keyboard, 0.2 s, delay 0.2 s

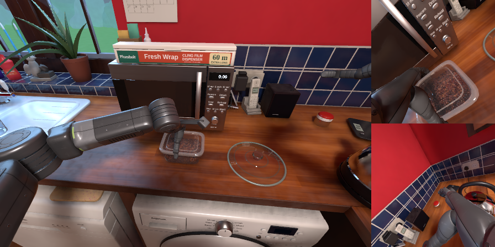R 400 133 374, -8 42 90, 100 0 9, 96, tips 15 -36 106, 21 130 107, 4 130 108, -13 131 104, -30 123 86. L -26 420 436, 0 100 0, -15 0 -99, 96, tips 16 21 118, 21 -117 117, 4 -114 121, -13 -116 116, -28 -106 101. Base. Head 0 34. Camera 1391, 0 60 80, 100 0 0

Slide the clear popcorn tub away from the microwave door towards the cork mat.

R> d1 L> a29 s5
